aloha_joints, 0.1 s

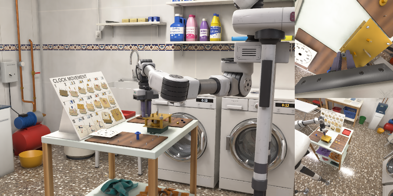R joints -67 90 79 123 84 98 163, 640 39 82, 0 0 -100, -64 -77 0, 15. Torso joints 624. Base. Camera 53 1456 403, 37 -91 -16, -93 -38 0
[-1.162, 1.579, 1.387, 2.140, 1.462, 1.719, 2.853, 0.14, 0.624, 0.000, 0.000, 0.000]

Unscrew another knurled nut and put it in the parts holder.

[-1.164, 1.584, 1.389, 2.143, 1.458, 1.713, 2.747, 0.00, 0.624, 0.000, 0.000, 0.000]
